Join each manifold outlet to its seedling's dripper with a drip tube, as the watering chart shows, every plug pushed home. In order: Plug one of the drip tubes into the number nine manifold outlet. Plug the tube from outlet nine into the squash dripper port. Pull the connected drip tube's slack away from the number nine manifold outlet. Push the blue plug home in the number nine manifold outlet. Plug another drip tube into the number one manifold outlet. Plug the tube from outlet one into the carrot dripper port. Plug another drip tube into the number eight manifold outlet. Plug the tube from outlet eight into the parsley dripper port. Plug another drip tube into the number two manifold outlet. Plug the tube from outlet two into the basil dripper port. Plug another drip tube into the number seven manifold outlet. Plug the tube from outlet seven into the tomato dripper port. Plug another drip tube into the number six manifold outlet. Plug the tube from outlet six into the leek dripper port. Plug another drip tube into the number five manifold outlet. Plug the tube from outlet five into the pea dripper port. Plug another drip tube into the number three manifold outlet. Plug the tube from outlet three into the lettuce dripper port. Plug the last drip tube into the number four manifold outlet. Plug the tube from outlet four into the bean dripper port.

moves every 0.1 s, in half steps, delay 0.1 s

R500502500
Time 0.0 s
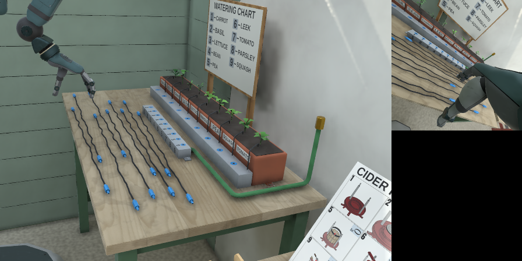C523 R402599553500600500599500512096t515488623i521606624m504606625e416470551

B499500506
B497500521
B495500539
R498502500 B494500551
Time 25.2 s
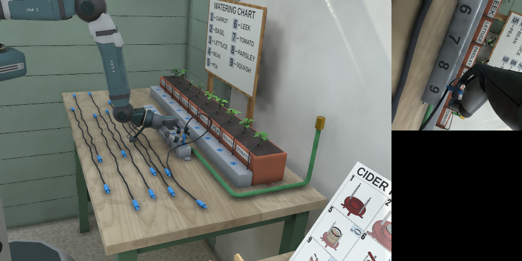C523 R498635551575537446561491579002t518534606i519557607m506544563e419530554

hold
hold
hold
hold
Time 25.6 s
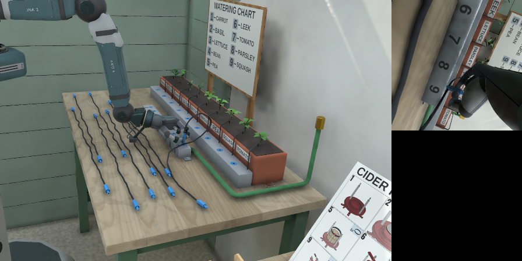C523 R498635551575537446561491579002t518534606i519557607m506544563e419530554

R500508500499500496500
R498510500499500494500t503517490i504483490
R498514500499500496500t503521487i504480487
R498518498
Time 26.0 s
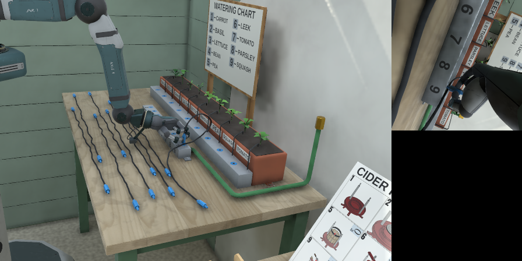C523 R498635551576535446561490579002t517534606i518557607m506544563e419531554

R498522498t503522486i504480486
R498526498
R497528496
R497530496
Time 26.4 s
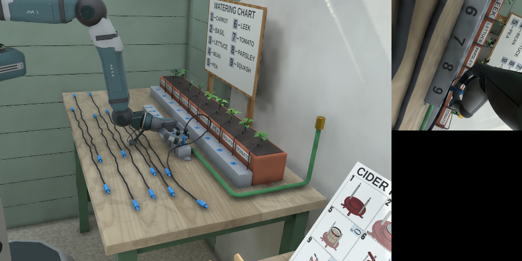C523 R498637550577534446561489579000t515535605i519557608m506544563e420534554

R495528497500500502500
hold
hold
hold
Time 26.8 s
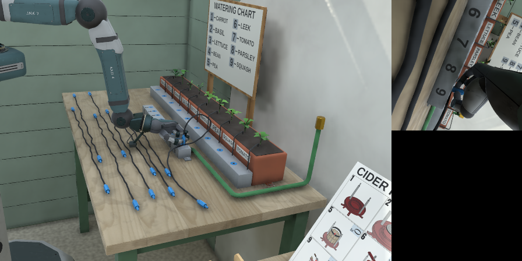C523 R498638551577534446561489579000t513536605i519557608m506544563e420535554

hold
hold
hold
R497520496t507519489i504480487
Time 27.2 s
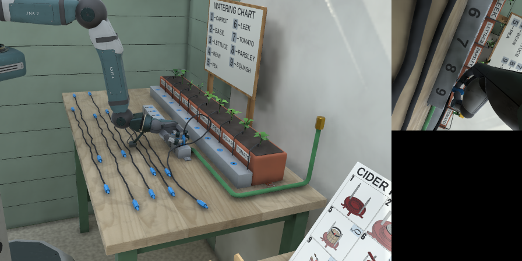C523 R498638550577534446561489579000t513536605i519558608m506544563e420535554

R500512500t503510495i501489494
R500504502t500499500i500499500
R502504502t500498500i501502500
R500502502t500495501i500504500
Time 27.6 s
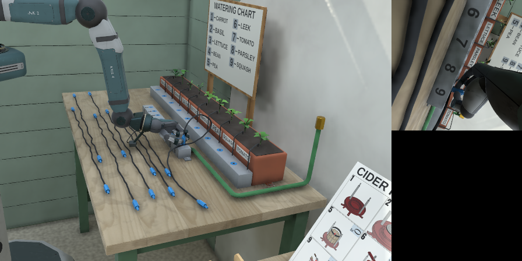C523 R498638551576535446561489579001t513536605i518558608m506544563e420534554

R493490505t501493502i500506500m500499503
R488472510500498500500t503493502i499506499m500500506
R480450514t504498501i499503500m500500506
R478430514500496498500t503500500m500500506
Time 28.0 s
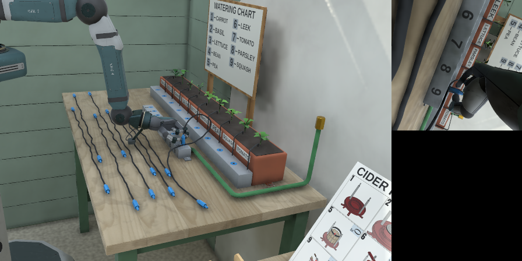C523 R497635552577535446560490579010t514529607i518564608m506544566e419530555

R482408512t502502499m500500505
R489392508500498500500m500500504
R494382501m500500503
R498380492500502502500
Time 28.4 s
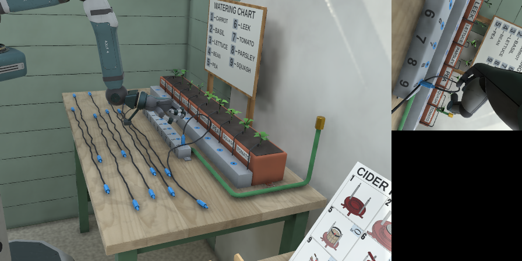C523 R493615555578535448558489581010t517529606i518565608m506544573e414511556

R507390470503506504500
R514406444505512507500
R522450412506518511500
R528494391509522515500
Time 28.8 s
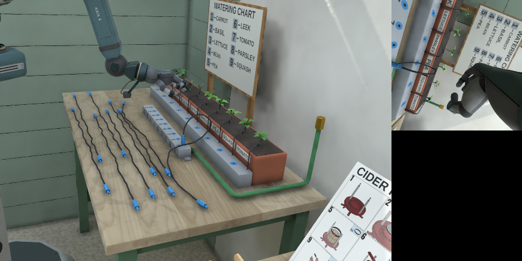C523 R494591549575538445562490578009t517530606i518565608m506544574e403490553

R533524384511524514500
R532534382513524514500
R528540383513524514500
R529544385513524514500
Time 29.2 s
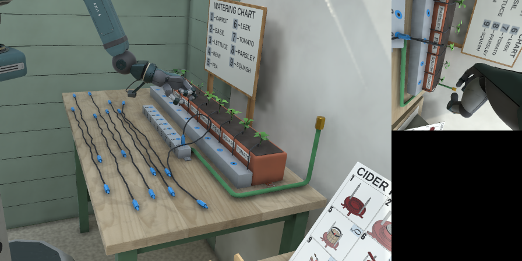C523 R500594525560550437575491565009t517530606i518565608m506544574e403491543

R529548386513522514500
R530552388512522512500
R526558393512520510500
R526568399512520510500
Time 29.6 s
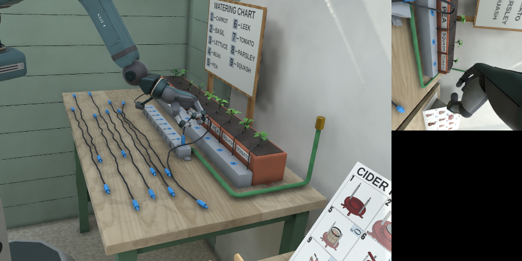C523 R506606497541562434587494549009t517530606i518565608m506544574e408505529

R523580408510516508500
R521592421507514507500
R515600442505510503500
R509600462502506500500
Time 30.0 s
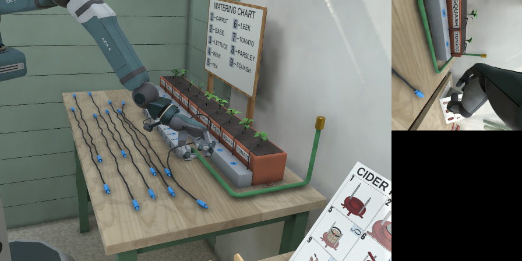C523 R510621480530569434592497538009t517530606i518565608m506544574e412519522

R506590477
R505576483500502500500
R504556489
R503538495
